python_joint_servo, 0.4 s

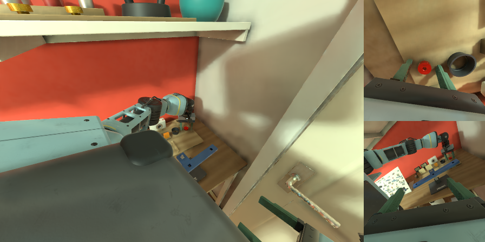R joints 101 48 -108 136 -5 -1 -83, 299 23 269, 0 98 -22, 94 -8 -33, 110. L joints 86 46 -91 37 -86 70 40, 549 553 25, 0 0 -100, -77 63 0, 62. Torso joints 481. Base. Head 51 39. Camera 114 67 615, 49 61 -63, 78 -63 0
right.servo_j([1.754, 0.830, -1.888, 2.376, -0.092, -0.022, -1.456])
right.gripper.move(0.110)
left.servo_j([1.501, 0.808, -1.585, 0.640, -1.497, 1.219, 0.704])
left.gripper.move(0.062)
torso.move(0.481)
base.move(0.000, 0.000, 0.000)
head.move(0.889, 0.676)

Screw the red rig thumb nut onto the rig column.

left.gripper.move(0.008)
